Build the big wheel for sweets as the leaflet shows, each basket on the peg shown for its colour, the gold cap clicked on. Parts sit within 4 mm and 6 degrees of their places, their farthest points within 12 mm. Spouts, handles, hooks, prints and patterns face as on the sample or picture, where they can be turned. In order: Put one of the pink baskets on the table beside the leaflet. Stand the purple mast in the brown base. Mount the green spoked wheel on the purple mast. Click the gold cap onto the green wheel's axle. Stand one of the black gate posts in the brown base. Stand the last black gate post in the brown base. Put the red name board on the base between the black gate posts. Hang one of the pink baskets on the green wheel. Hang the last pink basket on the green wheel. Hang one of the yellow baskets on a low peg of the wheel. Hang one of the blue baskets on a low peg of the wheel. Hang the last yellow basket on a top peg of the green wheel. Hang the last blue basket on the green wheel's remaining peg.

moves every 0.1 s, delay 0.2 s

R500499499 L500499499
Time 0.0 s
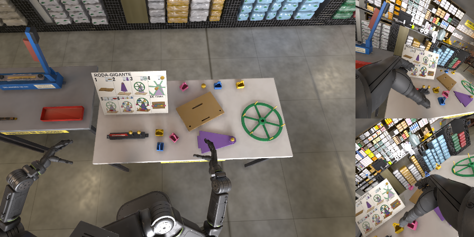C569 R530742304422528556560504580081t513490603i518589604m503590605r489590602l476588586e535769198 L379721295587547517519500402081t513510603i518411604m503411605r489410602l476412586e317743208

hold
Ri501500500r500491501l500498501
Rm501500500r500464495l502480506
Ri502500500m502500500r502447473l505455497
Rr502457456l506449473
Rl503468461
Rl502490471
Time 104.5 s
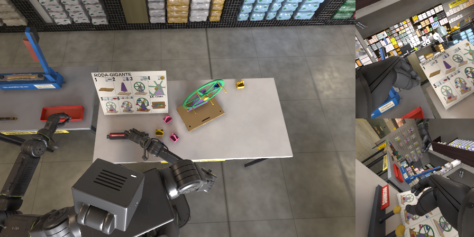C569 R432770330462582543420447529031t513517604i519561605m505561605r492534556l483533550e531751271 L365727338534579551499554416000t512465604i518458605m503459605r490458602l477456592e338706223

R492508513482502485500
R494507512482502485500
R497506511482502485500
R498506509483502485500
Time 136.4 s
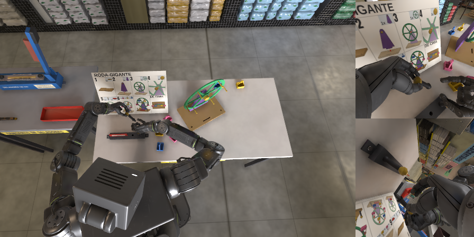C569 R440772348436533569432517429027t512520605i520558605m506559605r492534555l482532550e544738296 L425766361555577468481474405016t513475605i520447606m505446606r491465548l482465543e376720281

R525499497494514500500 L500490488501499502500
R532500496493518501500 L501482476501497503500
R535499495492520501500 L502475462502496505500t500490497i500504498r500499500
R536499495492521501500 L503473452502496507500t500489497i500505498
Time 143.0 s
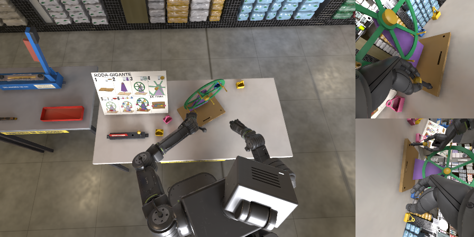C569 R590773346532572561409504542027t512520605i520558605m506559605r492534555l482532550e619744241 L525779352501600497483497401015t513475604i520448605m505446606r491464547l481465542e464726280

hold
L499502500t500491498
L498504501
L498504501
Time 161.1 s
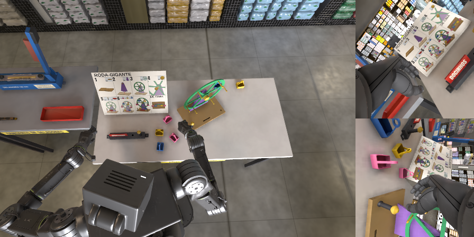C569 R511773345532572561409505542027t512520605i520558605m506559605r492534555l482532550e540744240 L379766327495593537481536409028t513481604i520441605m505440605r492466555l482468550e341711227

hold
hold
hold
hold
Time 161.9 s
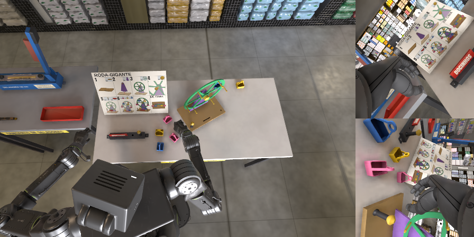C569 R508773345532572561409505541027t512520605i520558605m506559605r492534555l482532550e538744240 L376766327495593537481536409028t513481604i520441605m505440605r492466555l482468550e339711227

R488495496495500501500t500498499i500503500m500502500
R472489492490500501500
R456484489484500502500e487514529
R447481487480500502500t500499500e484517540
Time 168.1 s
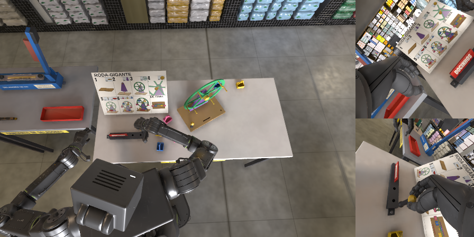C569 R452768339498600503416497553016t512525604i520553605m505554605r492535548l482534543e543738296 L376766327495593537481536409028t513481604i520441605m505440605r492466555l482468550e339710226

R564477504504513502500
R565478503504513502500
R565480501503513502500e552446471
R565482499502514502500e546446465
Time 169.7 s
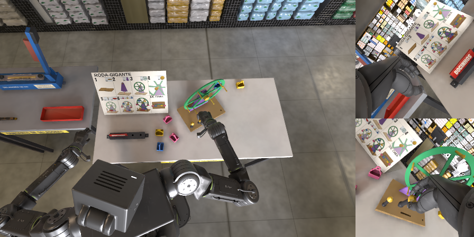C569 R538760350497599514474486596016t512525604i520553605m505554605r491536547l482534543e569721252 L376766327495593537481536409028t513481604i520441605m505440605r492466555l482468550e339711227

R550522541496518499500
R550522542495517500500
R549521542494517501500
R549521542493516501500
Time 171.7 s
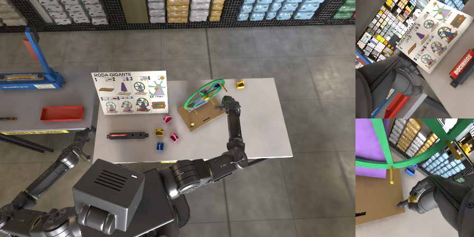C569 R574781382500600500517500599016t511525604i520552605m505554605r491536547l482535543e565724286 L376766327495593537481536409028t513481604i520441605m505440605r492466555l482468550e339711227

hold
hold
R499502499t502516495i499493498m500491497
R499504499t503520493i499491497m500489496
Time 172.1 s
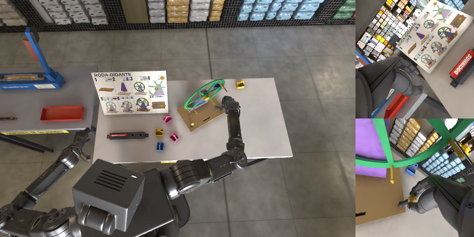C569 R574782382500600500517500599016t511525604i520552605m505554605r491536547l482535543e565724286 L376766327495593537481536409028t513481604i520441605m505440605r492466555l482468550e339711227

R499506499t503521492i498489496m499488495
R500506498
R500505498t503521492i498490497
hold
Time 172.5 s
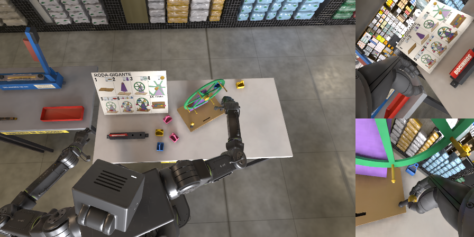C569 R574783382500600500517500599014t511526604i520551605m505554605r491536547l482535543e564724286 L376766327495593537481536409028t513481604i520441605m505440605r492466555l482468550e339711227

hold
hold
R501505499
R501507499
R501508499
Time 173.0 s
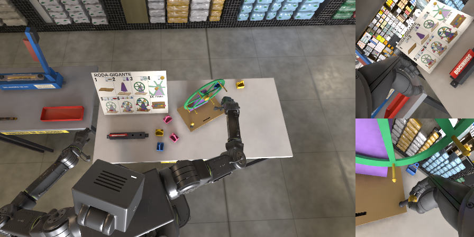C569 R574784382500600500517500599014t512526604i520551605m505554605r491536547l482535543e564725286 L376766327495593537481536409028t513481604i520441605m505440605r492466555l482468550e339711227

R500508499
hold
R500505499
hold
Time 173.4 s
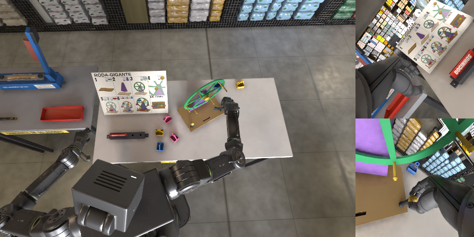C569 R574785382500600500517500599014t512526604i520551605m505554605r491536547l482535543e563725287 L376766327495593538481536409028t513481604i520441605m505440605r492466555l482468550e339711227

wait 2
R501501499
R501499498t502516495i499493497m500491497
Rt501506499i500497499m500497499
Rt500499500i500501500m500501500
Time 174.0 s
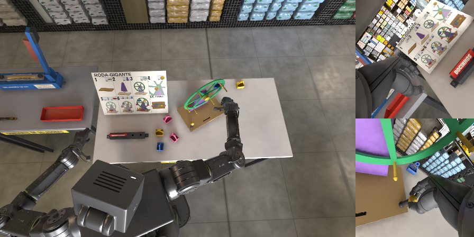C569 R574785382500600500517500599014t512526604i520551605m504553605r491536547l482535543e563725287 L376766327495593538481536409028t513481604i520441605m505440605r492466555l482468550e339711227

Rt500499500i500501500m500501500
R500499499t500499500i499502500m500502500
Rt500498500i500502500m500502500
Rt500496500i500506500m500505500r500500501l500499501
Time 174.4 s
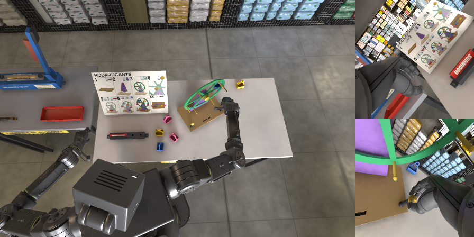C569 R574785382500600500517500599019t512523604i520553605m505555605r491536547l482535543e563725286 L376766327495593537481536409028t513481604i520441605m505440605r492466555l482468550e339711227

Rt500496500i500506500m500504500r500499504l500500502
R500499499t501497500i500504500m501502500r500499503l500499503
Rt501499500r500499505l501498503
Rr500499504l501498504
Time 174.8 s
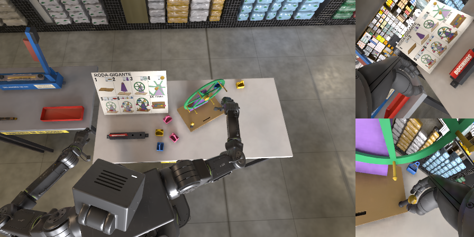C569 R574785382500600500517500599028t512519604i520559605m505560605r491535550l481535545e563725286 L377766327495593537481536409028t513481604i520441605m505440605r492466555l482468550e339711227

Rr500499504
Rr500500502l500500503
hold
Rr500500501
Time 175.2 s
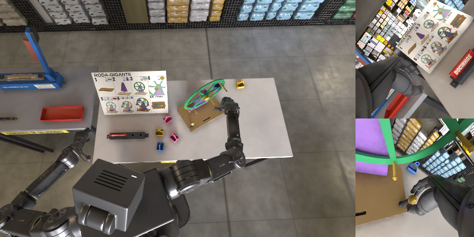C569 R574785382500600500517500599028t512519604i520559605m506560605r491534555l482533550e563725286 L376766327495593537481536409028t513481604i520441605m505440605r492466555l482468550e339711227

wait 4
R499499499
hold
hold
R499486498
R498475496t500502500i500497500m500498500
R490471487t500505500i500495500m500496500
R479477475500499501500m500496500
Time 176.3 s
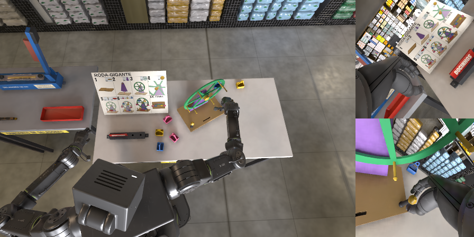C569 R574783382500600500517500599028t512519604i520559605m506559605r491534556l482533550e565724285 L376766327495593537481536409028t513481604i520441605m505440605r492466555l482468550e339711227

R467487464499499502500t500501500i500499500m500499500
R460497456499498503500t501508498i500496499m500496499r500500499l501500499
R457505451t500501500i500499500m500499500r501500500l501500500
R456509449500499503500t501508498i499495499m500496499r500500499l500500499
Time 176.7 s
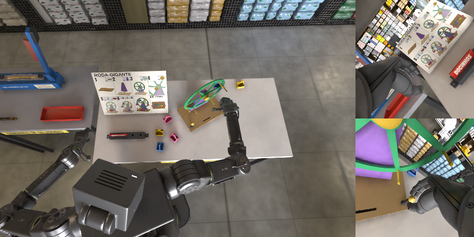C569 R567776373499600499516501599020t513523604i520555605m506556605r491534556l482533550e567724274 L377766327495593537481536409028t513481604i520441605m505440605r492466555l482468550e339711226

R455511449500499504500t500498501i500501501m500500501r500500501l500500501
R454511450499498504500t500504499i500498499m500498499r500500499l500500499
R453511452499497504500t499496502i501502501m500501501r500500501l500500501
R451510453499497504500t499497501i500502500
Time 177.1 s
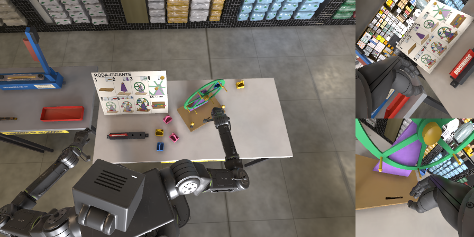C569 R552779357495600499515501599012t513528604i520552605m506553605r492534555l482533550e564729258 L376766327495593537481536409028t513481604i520441605m505440605r492466555l482468550e339711227

R449507455499497504500
R447502459498496504500i500501500
R444495466498494504500t500499500e487505481
R442487475497492505500
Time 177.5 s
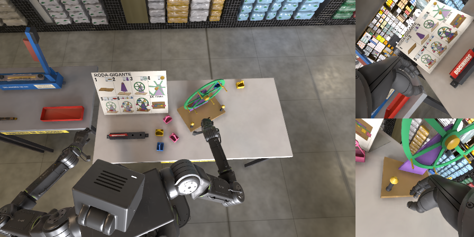C569 R535782341492600498511503599016t512525605i520554605m506554605r492534556l482533550e557733245 L376766327495593537481536409028t513481604i520441605m505440605r492466555l482468550e339711227

R441479489496490505500
R441474500496490505500
R440474508496490505500e497513546
R438478511495492504500e502508559
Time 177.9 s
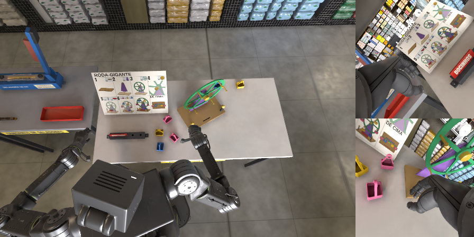C569 R515777333487599494502506600017t512524605i520554605m506554605r492534556l482533550e555736247 L376766326495593538481536409028t513481604i520441605m505440605r492466555l482468550e339711227

R436485511495494504500e502503568
R435493510495496504500e496502569
R435501507496499504500e487504565
R435506505497500503500e480505560
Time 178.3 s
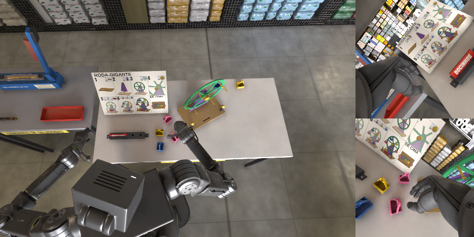C569 R493771336484598488493511599017t512524605i520554605m506554605r492534556l482533550e554738268 L376766327495593537481536409028t513481604i520441605m505440605r492466555l482468550e339710227

R435509503498501503500e475503558
R435510502499501504500e472500557
R435512501500502504500e467501550
R436512501502502504500e459505539
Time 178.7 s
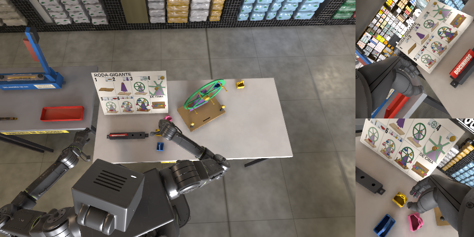C569 R471773338481597484493515599017t512524605i520554605m506554605r492534556l482533550e546740288 L376766327495593537481536409028t513481604i520441605m505440605r492466555l482468550e339710227

R435512500503501505500e452512524
R435512499504501505500e447516512
R434512498505501505500e444517503
R434512497506501505500e443515499
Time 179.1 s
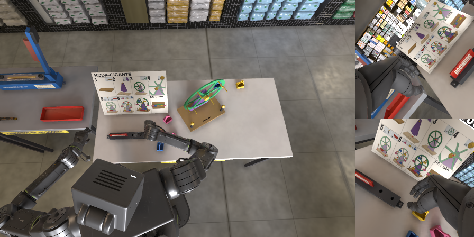C569 R449777338476596486494513599017t512524605i520554605m506554605r492534556l482533550e531743297 L376766327495593537481536409028t513481604i520441605m505440605r492466555l482468550e339711226

R434512496507501505500e443512497
R436512496508501505500e445509496
R444510497507501505500
R455508497506501504500
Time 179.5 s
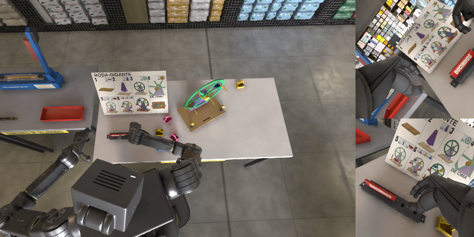C569 R426781337470595493495506600017t512524605i520554605m506554605r492534556l482533550e511748297 L376766327495593537481536409028t513481604i520441605m505440605r492466555l482468550e339711226

R472504499
R487502499
R497501500501500501500
R500500500
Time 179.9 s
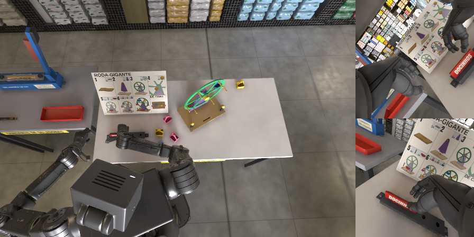C569 R411784336467594499496500600017t512524605i520554605m506554605r492534556l482533550e501749295 L376766327495593537481536409028t513481604i520441605m505440605r492466555l482468550e339711226

hold
hold
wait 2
R503500500
hold
